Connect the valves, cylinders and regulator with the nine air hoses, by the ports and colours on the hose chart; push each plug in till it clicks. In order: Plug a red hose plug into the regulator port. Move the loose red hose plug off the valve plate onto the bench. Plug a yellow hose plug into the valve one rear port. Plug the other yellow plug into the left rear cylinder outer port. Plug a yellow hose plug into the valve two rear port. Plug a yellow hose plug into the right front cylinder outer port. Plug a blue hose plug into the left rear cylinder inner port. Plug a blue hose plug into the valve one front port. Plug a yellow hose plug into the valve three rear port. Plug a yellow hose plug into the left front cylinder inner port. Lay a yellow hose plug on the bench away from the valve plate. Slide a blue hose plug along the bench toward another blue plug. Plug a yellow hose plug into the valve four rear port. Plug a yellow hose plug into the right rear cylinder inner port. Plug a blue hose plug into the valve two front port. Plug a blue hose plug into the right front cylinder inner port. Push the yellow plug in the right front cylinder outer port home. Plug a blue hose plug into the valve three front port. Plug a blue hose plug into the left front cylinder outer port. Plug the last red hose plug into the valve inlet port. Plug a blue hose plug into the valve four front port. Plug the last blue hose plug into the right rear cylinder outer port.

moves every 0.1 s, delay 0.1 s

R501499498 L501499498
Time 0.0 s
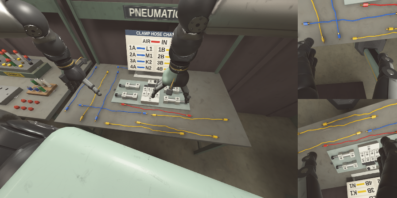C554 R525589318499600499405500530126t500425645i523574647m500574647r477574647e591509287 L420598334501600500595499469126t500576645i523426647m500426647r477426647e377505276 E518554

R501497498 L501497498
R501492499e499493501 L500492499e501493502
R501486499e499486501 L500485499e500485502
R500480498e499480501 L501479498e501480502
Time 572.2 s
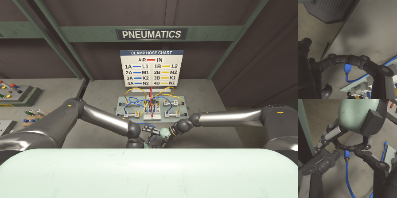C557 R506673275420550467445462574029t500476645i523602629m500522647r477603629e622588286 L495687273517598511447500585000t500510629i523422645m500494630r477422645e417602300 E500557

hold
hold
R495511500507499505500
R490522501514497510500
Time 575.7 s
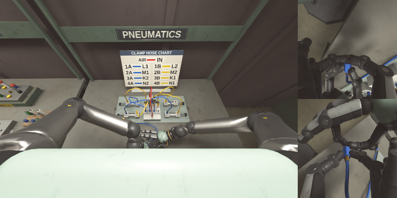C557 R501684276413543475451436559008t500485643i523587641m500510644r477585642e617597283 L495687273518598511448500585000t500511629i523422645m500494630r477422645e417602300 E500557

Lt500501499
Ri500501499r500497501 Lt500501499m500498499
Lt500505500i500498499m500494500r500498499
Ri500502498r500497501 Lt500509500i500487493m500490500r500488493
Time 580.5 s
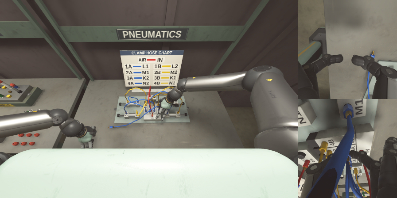C557 R523680339466594501494499400007t500485643i523583643m500510644r477578645e602566312 L410676284500600500495500600015t500517629i523397629m500484630r477398629e359559253 E500557

R501500500
R502500500 L502499500
hold
hold
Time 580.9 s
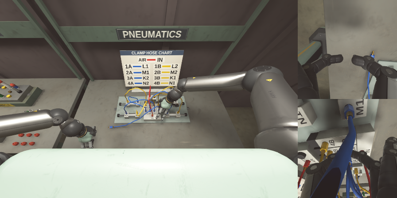C557 R524680339466594501494499400007t500485643i523583643m500510644r477578645e602566312 L410676284500600500495500600015t500517629i523397629m500484630r477398629e359559253 E500557

hold
hold
hold
R501499499499508500500
R501499499499516500500
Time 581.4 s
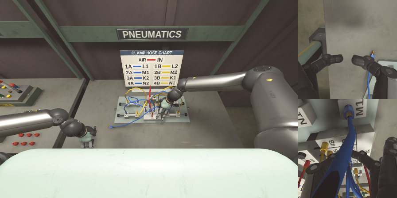C557 R524680339466594501494499400007t500485643i523583643m500510644r477578645e602566312 L410676284500600500495500600015t500517629i523397629m500484630r477398629e359559254 E500557

R501499498500518500500
R500500498501517501500
R500500498501511501500
R501499499500504500500
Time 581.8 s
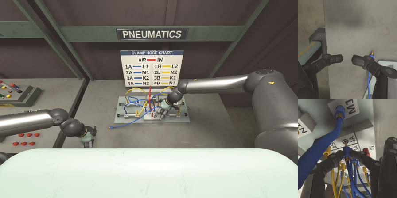C557 R523680339468594509470499405007t500485643i523583643m500510644r477578645e605568310 L410676284500600500495500600015t500517629i523397629m500484630r477398629e359559254 E500557

hold
hold
hold
hold
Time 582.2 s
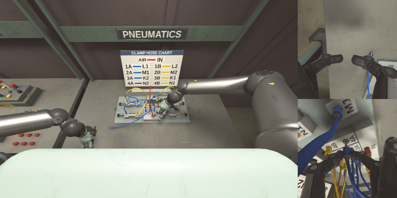C557 R524680339468594510467499406007t500485643i523583643m500510644r477578645e605569310 L410676284500600500495500600015t500517629i523397629m500484630r477398629e359559254 E500557

hold
hold
hold
hold
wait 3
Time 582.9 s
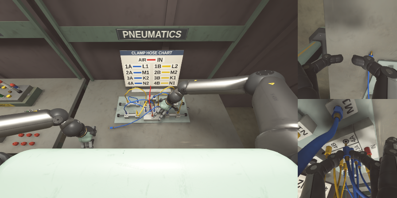C557 R524680339468594510467499406007t500485643i523583643m500510644r477578645e605569310 L410676284500600500495500600015t500517629i523397629m500484630r477398629e359559254 E500557

hold
hold
hold
hold
hold
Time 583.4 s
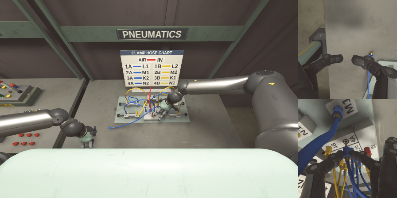C557 R524680339468594510467499406007t500485643i523583643m500511644r477578645e605569310 L410676284500600500495500600015t500517629i523397629m500484630r477398629e359559254 E500557

hold
hold
hold
hold
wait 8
